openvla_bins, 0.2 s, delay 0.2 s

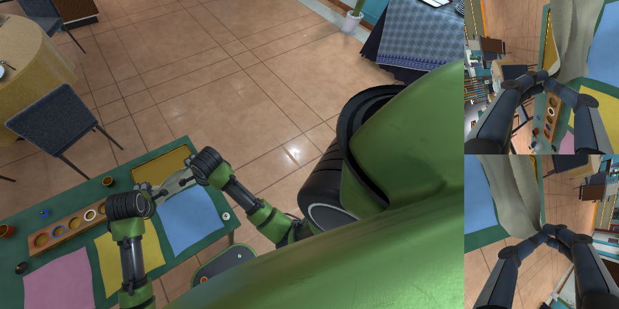R -162 44 818, -50 -18 85, -34 -86 -39, 0, tips 0 1 144, 12 10 146, -12 14 143. L -316 126 769, -29 -30 91, 34 86 39, 0, tips 0 13 142, 12 2 145, -12 -3 142. Base. Head -32 60. Camera 1006, 0 -50 -87

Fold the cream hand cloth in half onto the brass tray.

118 123 138 128 128 128 0 128 128 128 128 128 128 128 128 128 118 122 138 128 128 128 0 128 128 128 128 128 128 128 128 128 128 128 128 128 128
